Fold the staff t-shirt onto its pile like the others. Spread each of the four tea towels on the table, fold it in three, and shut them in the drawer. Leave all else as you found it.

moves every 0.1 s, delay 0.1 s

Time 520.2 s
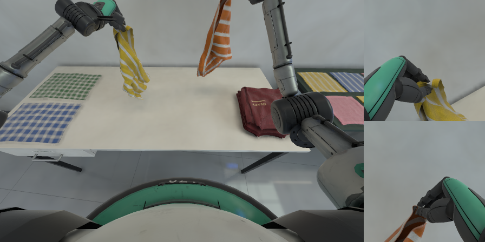C555 R539521416487558581491418557000t514538625i521551626m503551626r487547621l472549609e573560297 L436546402506576564494565424000t515460624i520446626m502451626r487453622l472451610e391546280 E500554

hold
hold
E500492
E500470
E500445
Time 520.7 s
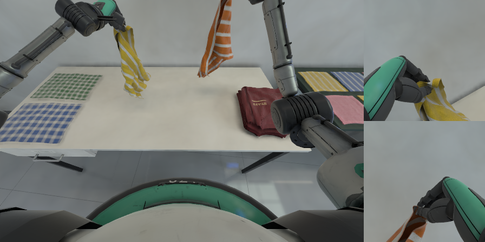C555 R539521416486558581491418557000t514538625i521551626m503551626r487547621l472549609e572560297 L436546402505576564494565424000t515460624i520446626m502451626r487453622l472452610e390546280 E500554

E500430
E500439
hold
hold
hold
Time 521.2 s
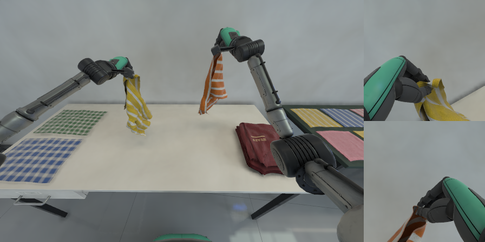C539 R539527412486558581491418557000t514538625i521551626m503551626r487547621l472549609e572566293 L436552398505576564494565424000t515460624i520446626m502451626r487453622l472451610e390552276 E500538

hold
hold
hold
hold
hold
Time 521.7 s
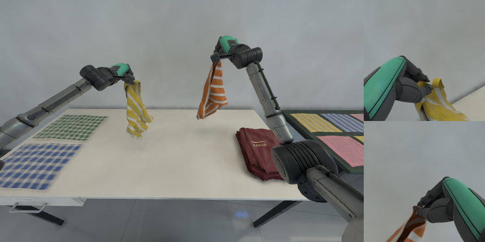C538 R539528411486558581491418557000t514538625i521551626m503551626r487547621l472549609e572566293 L436553398505576564494565424000t515460624i520446626m502451626r487453622l472452610e391552276 E500537

hold
hold
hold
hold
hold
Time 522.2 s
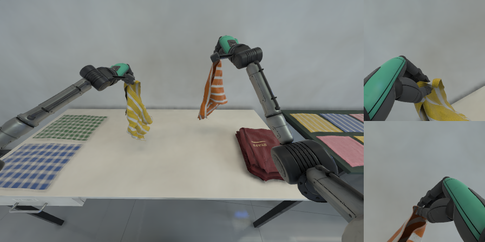C538 R539528411486558581491418557000t514538625i521551626m503551626r487547621l472549609e572566293 L436553398505576564494565424000t515460624i520446626m502451626r487453622l472452610e391552276 E500537

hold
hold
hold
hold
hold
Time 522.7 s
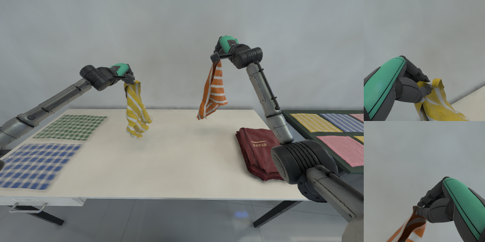C538 R539528411486558581491418557000t514538625i521551626m503551626r487547621l472549609e572566293 L436553398505576564494565424000t515460624i520446626m502451626r487453622l472451610e391552276 E500537

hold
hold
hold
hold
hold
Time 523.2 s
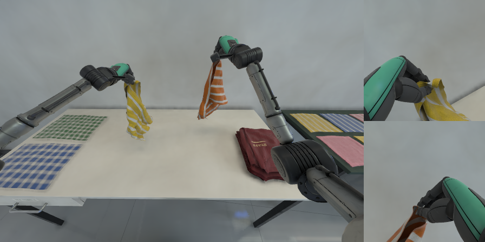C538 R539528411486558581491418557000t514538625i521551626m503551626r487547621l472549609e572566293 L436552398505576564494565424000t515460624i520446626m502451626r487453622l472452610e391552276 E500537

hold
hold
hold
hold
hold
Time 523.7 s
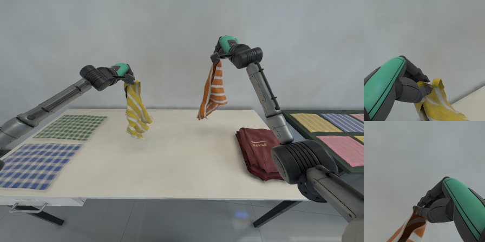C538 R539528411486558581491418557000t514538625i521551626m503551626r487547621l472549609e572566293 L436552398505576564494565424000t515460624i520446626m502451626r487453622l472451610e391552276 E500537

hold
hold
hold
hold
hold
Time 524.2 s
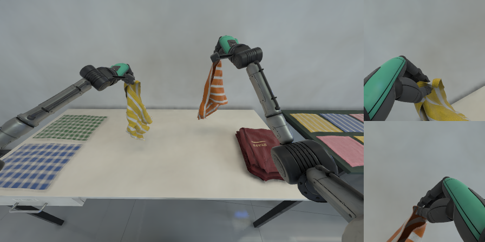C538 R539528411486558581491418557000t514538625i521551626m503551626r487547621l472549609e572566293 L436553398505576564494565424000t515460624i520446626m502451626r487453622l472451610e391552276 E500537

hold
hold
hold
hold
R500500498 L500503500
R499500497 L500508500499499500500
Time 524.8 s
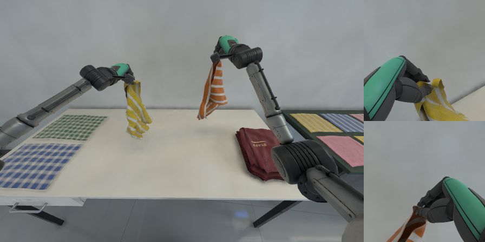C538 R539528411486558581491418557000t514538625i521551626m503551626r487547621l472549609e572566293 L436553398505576564494565424000t515460624i520446626m502451626r487453622l472451610e391552276 E500537

R499500494 L499517500497498500500
R498499491500501500500 L498524499496497500500
R498499488 L496530499496496501500
R497499487500501500500 L495533499495496501500
R496500487 L493533500495496500500
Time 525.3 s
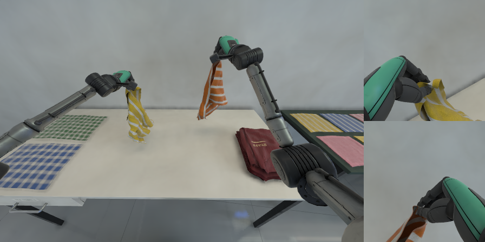C538 R538528407487558581491418557000t514538625i521551626m503551626r487547621l472549609e573569291 L435564397502580560497560420000t515460624i520446626m502451626r487453622l472451610e392556276 E500537

R496500488 L492533499495496500500
R495501488 L489531498495495500500
R495500488 L485530496495495500500
R494500488 L481529495495495500500e496502494
R493501488 L478527493495495500500
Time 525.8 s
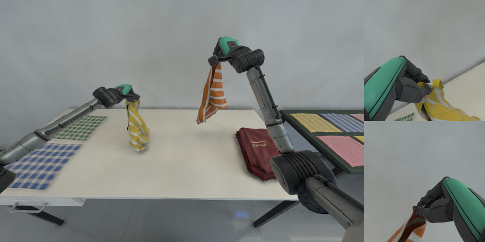C538 R536528401488558581492418557000t514538625i521551626m503551626r487547621l472549609e573573289 L429581396498585553504553415000t515460624i520446626m502451626r487453622l472451610e392560274 E500537

R493501488 L476526492495495500500
R493502488 L475527491494495500500
R494502489 L475526492495495500500
R494501489 L475527491495495500500
R495501489 L477526491496495499500
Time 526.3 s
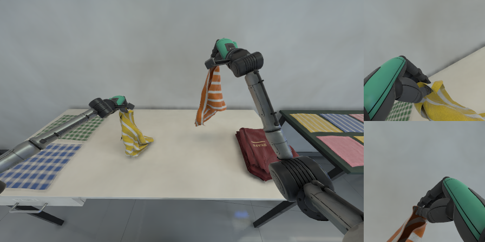C538 R533529396488558581492418557000t514538625i521551626m503551626r487547621l472549609e572576287 L418594393494589545511546412000t515460624i520446626m502451626r487453622l472451610e389561270 E500537

R495501488 L478526491496496499500
R495501489 L477526491496496499500
R495501489 L477526490496497500500
R495500489 L478526489497497500500
R495501489 L478526489497496499500
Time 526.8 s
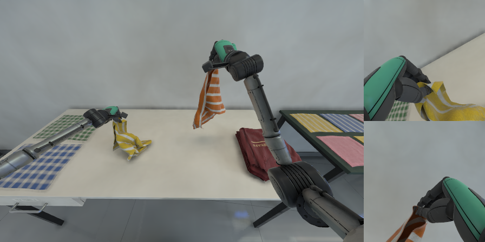C538 R530530390488558581492418557000t514538625i521551626m503551626r487547621l472549609e572580284 L405609387492592538518538409000t515460624i520446626m502451626r487453622l472451610e387564265 E500537

R496501489 L477526489497496499500
R496501490 L477525489496496499500e496500495
R496500490 L478525488496497500500e496500495
R496501490499500500500 L478525488496496499500e497501495
R496500490 L478525488497496499500
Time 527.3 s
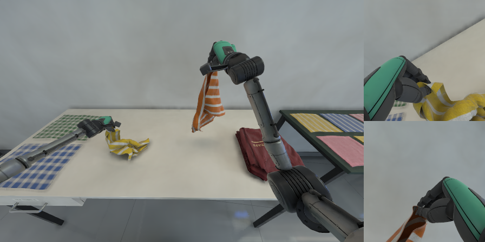C538 R528530385488558581492418557000t514538625i521551626m503551626r487547621l472549609e571582283 L393622381491595532524533409000t515460624i520446626m502451626r487453622l472451610e385564262 E500537

R497501491 L477525488497496499500
R497501491 L478525487496497499500
R497501492 L478525487496497499500
R497501492 L478526487496497499500
R497501492 L478526487496497499500
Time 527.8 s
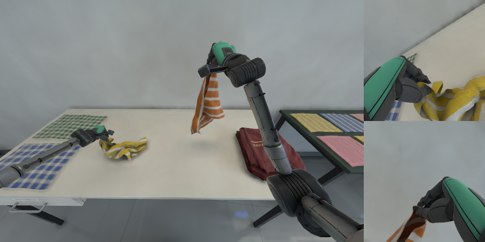C538 R527530381488558580492419557000t514538625i521551626m503551626r487547621l472549609e571583282 L383634375492596526530527409000t515460624i520446626m502451626r487453622l472452610e385566260 E500537

R497501492 L479525487496497499500
R498501493 L479525486496498499500
R498501493 L478525485496497499500
R498500493 L478524486497497499500
R498501494 L481522487497497499500
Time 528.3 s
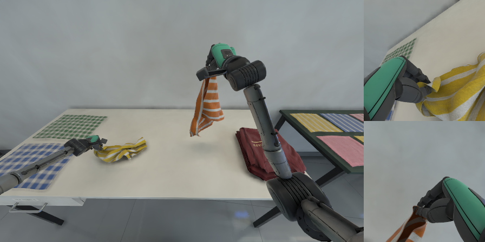C538 R525531376488558580492419558000t514538625i521551626m503551626r487547621l472549609e571585280 L371648367493598518536519409000t515460624i520446626m502451626r487453622l472451610e386569260 E500537

R499500495 L484519489497498499500
R499500497 L488513492
R500500498 L492508495498499500500
L497504497
hold
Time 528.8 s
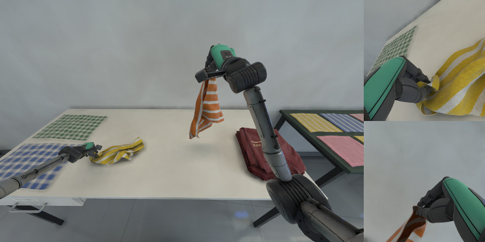C538 R525531375488558580492419558000t514538625i521551626m503551626r487547621l472549609e571586279 L364656363494599514538515409000t515460624i520446626m502451626r487453622l472452610e388570261 E500537

hold
hold
L498497500500500499500t504469484i499519491m502507495r500497500l499497500
L497494500t502488494i500503497m502495499r500489501l498489501
L497491500t500512500i500487500m500480501r499480501l499478501
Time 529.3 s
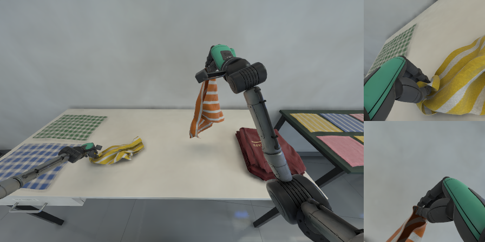C538 R525531375488558580492419558000t514538625i521551626m503551626r487547621l472549609e571586279 L364656363494599513538515409000t515460624i521446626m502451626r487453622l472451610e388570261 E500537

L499492499t499522501i500482499m501478500r500480500l501477500
L499491499t499526501i500480499m501482499r501487499
L500492498t500514500i500489499m501490499r501491499l501492499
L500491498t500504500i500496500m501496500r500494499
L499492498t500499500l500498499
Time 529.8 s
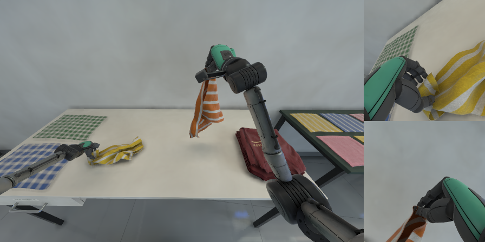C538 R525531375488558580492419558000t514538625i521551626m503551626r487547621l472549609e571586279 L363651362494599513538515409041t515482624i521425625m504426625r488428622l472424610e385567259 E500537

L500491498i500501500r500498500
L500491498
L499491497
L500491497
L500490497
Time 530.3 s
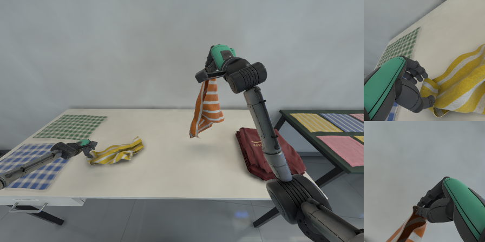C538 R525531375488558580492419558000t514538625i521551626m503551626r487547621l472549609e571586279 L363647361494599513539515409040t515481624i521426625m504425625r487425622l472423609e382565256 E500537

L500491497
L500494498
hold
hold
hold
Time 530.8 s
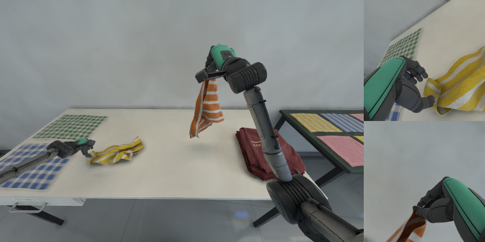C538 R525531375488558580492419558000t514538625i521551626m503551626r487547621l472549609e571586279 L363644360494599513538515409040t515481624i521426625m504425625r487425622l472423609e381563255 E500537

L503496499501502500500e497494498
L507491497502504501500
L514482494503507501500
L521476491504510501500
L526469490505514501500
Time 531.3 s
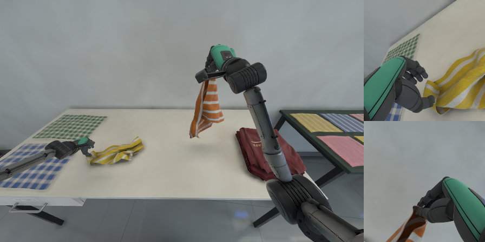C538 R525531375488558580492419558000t514538625i521551626m503551626r487547621l472549609e571586279 L367639359494598517532518407040t515481624i521426625m504425625r487425622l472423609e379560252 E500537

L531467488505516501500
L534468488506517500500
L535472488506516500500
L536475488506515500500
L538478488506514499500
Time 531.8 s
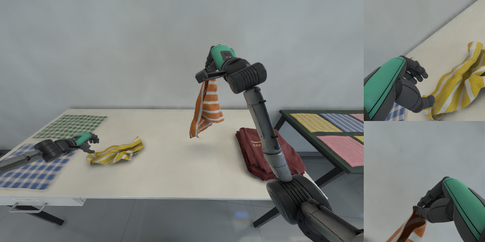C538 R525531375488558580492419558000t514538625i521551626m503551626r487547621l472549609e571586279 L385623353499596529503529404040t515481624i521426625m504425625r487425622l472423609e372548241 E500537

L539481487506513499500
L539482488506512498500
L540482488506511498500
L541482488506511498500
L542484488506511498500
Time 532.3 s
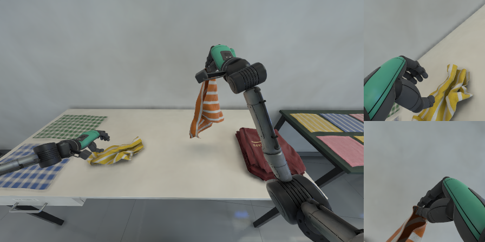C538 R525531375488558580492419558000t514538625i521551626m503551626r487547621l472549609e571586279 L406613347508592539484539409040t515481624i521426625m504425625r487425622l472423609e371542236 E500537

L542485488506511498500
L544487488506510498500
L545488488506510498500
L546490488506511498500
L546492488506511498500
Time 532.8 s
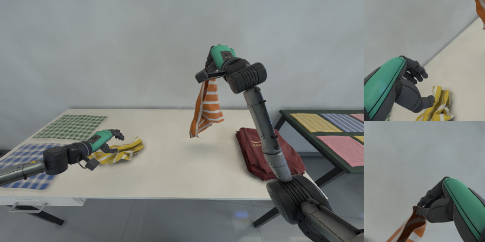C538 R525531375488558580492419558000t514538625i521551626m503551626r487547621l472549609e571586279 L429606341518587546469549419040t515481624i521426625m504425625r487425622l472423609e371541235 E500537

L543494489506510498500
L538496491505508498500
L528498494503506498500
L518499496502504499500
L508500498
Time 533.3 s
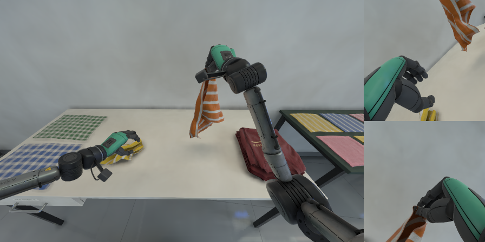C538 R525531375488558580492419558000t514538625i521551626m503551626r487547621l472549609e571586279 L445604338526583549461556427040t515481624i521426625m504425625r487425622l472423609e371547237 E500537

hold
hold
hold
R496501498
R490504497
R481509495499500500500
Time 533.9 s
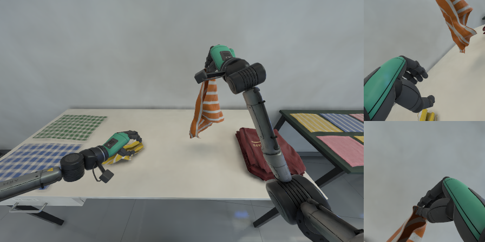C538 R523532374488558580492419558000t514538625i521551626m503551626r487547621l472549609e570586279 L447605337527583549460556427040t515481624i521426625m504425625r487425622l472423609e372548237 E500537

R474514493497500499500e488504499
R468519492496500499500e494500501
R468522493496500499500e496500500
R473525494496500500500e493504497
R479526495496500500500e496505496
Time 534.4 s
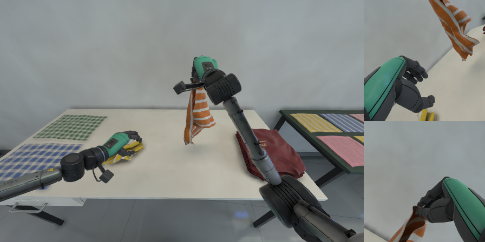C538 R509542371488563577491422562000t514538625i521551626m503551626r487547621l472549609e566588278 L447605337527583549460556427040t515481624i521426625m504425625r487425622l472423609e372548237 E500537

R486528497496500500500e501505495
R493529500495500499500
R499532502494500499500
R502535503493500499500
R504537505493500499500
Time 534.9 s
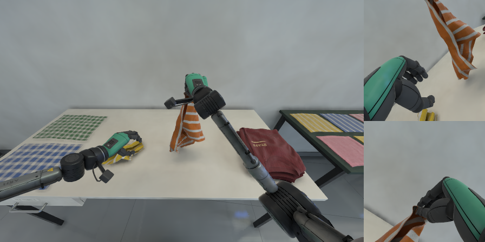C538 R505556370489569572490428568000t514538625i521551626m503551626r487547621l472549609e566590276 L447605337527583549460556427040t515481624i521426625m504425625r487425622l472423609e372548237 E500537

R505538506493500499500
R507536507493500499500
R509533507493500499500
R512531508493500499500
R516529509494500499500e513499496
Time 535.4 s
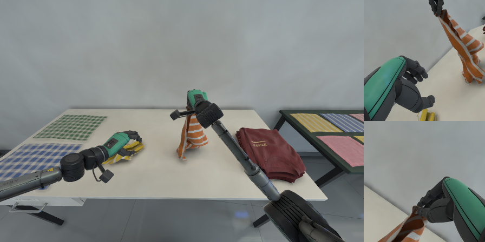C538 R509577373491578561489438577000t514538625i521551626m503551626r487547621l472549609e569594270 L447605337527583549460556427040t515481624i521426625m504425625r487425622l472423609e372548237 E500537

R521528511494500499500
R525527512494500499500
R526527513494500499500
R526526513494500499500
R524525513494500499500
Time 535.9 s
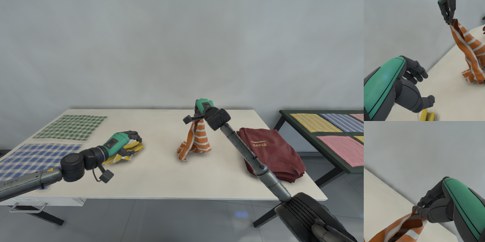C538 R521591379492585553487447584000t514538625i521551626m503551626r487547621l472549609e576592269 L447605337527583549460556427040t515481624i521426625m504425625r487425622l472423609e372548237 E500537

R524524514495500500500
R524523515495500500500
R525523515495500499500
R523520513496500499500
R519518511497501499500
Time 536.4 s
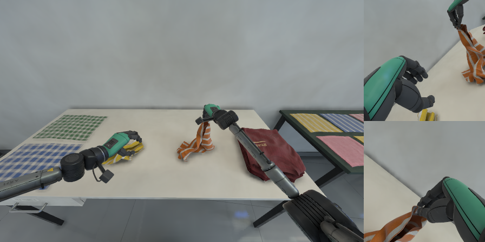C538 R532603386493589546487454588000t514538625i521551626m503551626r487547621l472549609e580590270 L447605337527583549460556427040t515481624i521426625m504425625r487425622l472423609e372548237 E500537

R514512509498501500500
R509507506498500500500
hold
R501501500
hold
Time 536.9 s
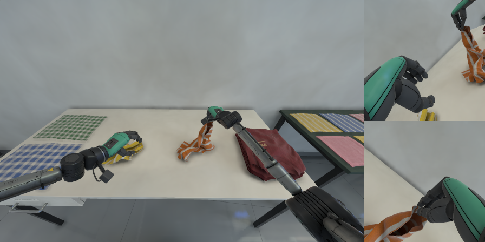C538 R537607389493590543487457589000t514538625i521551626m503551626r487547621l472549609e581588271 L447605337527583549460556427040t515481624i521426625m504425625r487425622l472423609e372548237 E500537

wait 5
R502502499 L502500500500499500500t500497500i500503500m500503500r500503500l500503500
R505505499499500500500 L505501501499498500500t501492499m500502500
R511511498498500500500 L509503501498495501500t500498500i500501500r500502500
R516516498496500499500 L513504502497493501500t500494500i500503500m500502500
R520522497495500499500 L518506502495491502500t501485497i500508499m500505499e507516516
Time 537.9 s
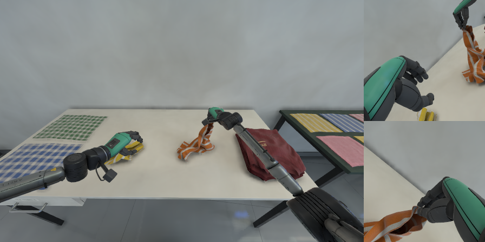C538 R540611388493591541487458590000t514538625i521551626m503551626r487547621l472549609e583588270 L449606338524584549464555424033t515476624i521428625m504428625r487428622l472426609e373551239 E500537

R521524496494500499500 L520508503495489502500t500498500i500501500m500501500e509520519
R521526496494500499500 L522510503495488503500t499506501i500497501
R522526496494500499500 L522511503494488502500
R520527495495500499500 L522511504494489502500t500506501i500498500
R520527495495500499500 L522512504494488502500
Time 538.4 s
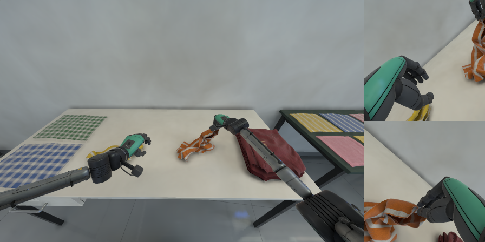C538 R550624386495595532486468594000t514538625i521551626m503551626r487547621l472549609e587587268 L459611339512589544478546414032t515476624i521429626m504429625r487428622l472426609e379564250 E500537

R519528495495500499500 L522512505493488501500
R519528496495500500500 L522512506492487501500
R518529496495500500500 L523514506492487501500
R518528495495501499500 L524516506492487500500
R517528495495501499500 L523516506492487500500
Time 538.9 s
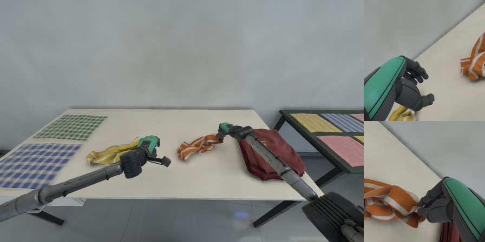C538 R559637383496597524485475596000t514538625i521551626m503551626r487547621l472549609e588587268 L469617342503594535495535406033t515477625i521429625m504429625r487428622l472426609e391576259 E500537

R516529495495500499500 L523516507492487500500
R514527496496500499500 L522516506493489501500
R512523496496500499500 L519515505494490501500e531511516
R508516497 L513510504496493500500
R505509498498500500500 L508506503498495500500
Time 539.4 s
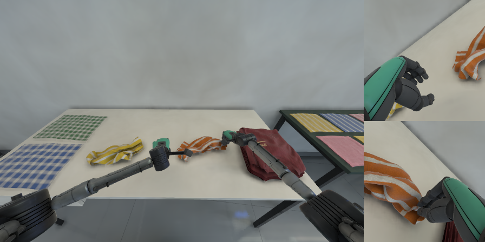C538 R567652380498599516485484598000t514539625i521551626m503551626r487547621l472549609e587587269 L480626344496598521517521404033t515478625i521429625m504429625r487428622l472426609e411586270 E500537

R502504499 L503503501499498500500
hold
hold
hold
R501497500
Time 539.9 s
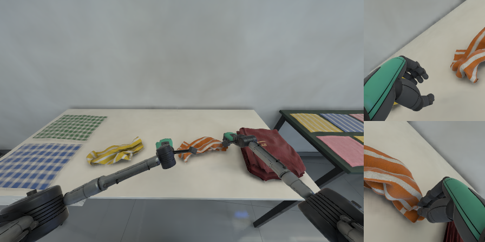C538 R568654380498599515485485598000t514539625i521551626m503551626r487547621l472549609e587586269 L482627345496598520519520404033t515478625i521429625m504429625r487428622l472426609e413587270 E500537

R502494500t504527488i499488495m501496497r499506501l499505501
R503492499t502503497i500507501m501511500r500513501l498514501
R502492499t501485499i500518500m501516500r500522501l500521500e507496499
R502492500t500481499i499518499m501514499r500516500
R501491500i499517499m500512499r501508499l501509499
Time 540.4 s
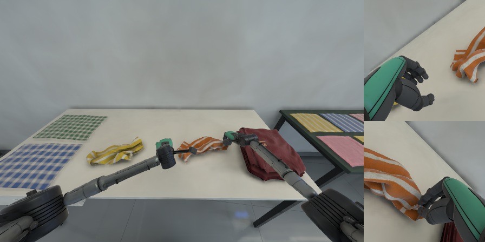C538 R569650380498599515485485598014t516534624i521562626m504563626r487564623l471566610e590585269 L482627345496598520519520404033t515478625i521429625m504429625r487428622l472426609e413587270 E500537

R500491500t500493500i500506499r500506499l501506499
R500490500m500503500
R500490500r500503500
R501489499i500499500
R500489499
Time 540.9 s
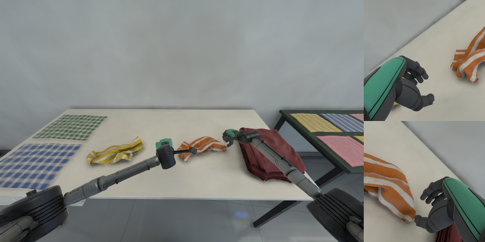C538 R569646380498599515486485598035t515522624i521572625m504571625r487572621l472574609e591584268 L482627345496598520519520404033t515478625i521429625m504429625r487428622l472426609e413587270 E500537

R500490499
R500493500
hold
hold
hold
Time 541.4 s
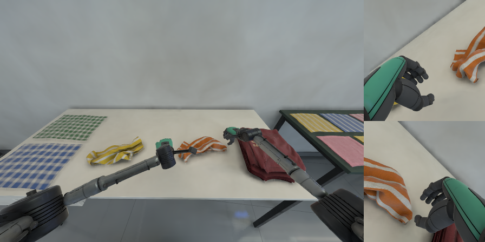C538 R570642380498599515485485598034t515522624i521571625m504571625r488572622l472574609e593584268 L482627345496598520519520404033t515478625i521429625m504429625r487428622l472426609e413587270 E500537

R498496501500498500500
R496492503500496500500
R493485506499492499500
R489479508498489499500
R484474511498485499500
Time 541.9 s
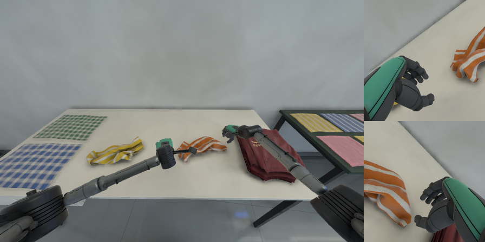C538 R567638382497599514478486596034t515522624i521571625m504571625r488572622l472574609e593582270 L482627345496598520519520404033t515478625i521429625m504429625r487428622l472426609e413587270 E500537

R479474512498483500500
R476477514498483500500
R473481514498483499500
R470484515499482499500
R467487515499482500500
